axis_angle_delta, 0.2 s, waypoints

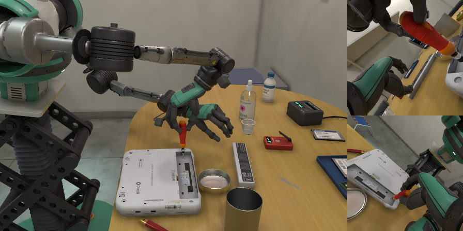R 490 -167 128, -1 0 -100, -99 -12 1, 15, tips 15 32 124, 24 59 125, 6 64 125, -10 43 56, -22 42 51. L 618 -116 70, 68 -27 -69, -45 59 -67, 44, tips 15 -17 124, 23 -76 125, 6 -76 125, -10 -40 66, -22 -39 59. Camera 439 -1012 574, 2 90 -43, 100 -3 0

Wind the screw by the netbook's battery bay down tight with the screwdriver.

right position: -0.1 0.1 -0.1; gripper: 0.0; thumb: 0.0 1.7 -0.6; index: -0.1 -0.4 -0.1; middle: 0.0 -1.5 -0.6; ring: 0.0 0.0 0.0; little: 0.0 0.0 0.0
left position: 0.0 0.0 0.0; gripper: 4.4; thumb: 0.0 0.0 0.0; index: 0.0 0.0 0.0; little: 0.0 0.0 0.0
